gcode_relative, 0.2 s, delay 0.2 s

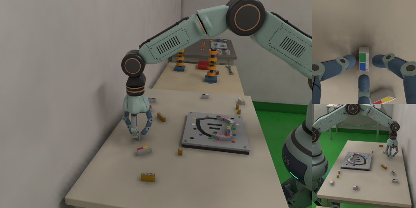R 597 -57 30, -1 0 -100, -76 65 1, 29, tips 0 -23 147, 19 11 147, -19 11 146. Base. Camera 574 731 484, -5 -91 -40, -100 5 0

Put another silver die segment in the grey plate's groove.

G91 G1 X0.2 Y0.3 Z-0.1 A0.0 B0.0 C0.0 S17.0
M100 (thumb) 0.0 2.2 0.0
M100 (index) -2.4 -1.1 0.1
M100 (middle) 2.4 -1.1 -0.4
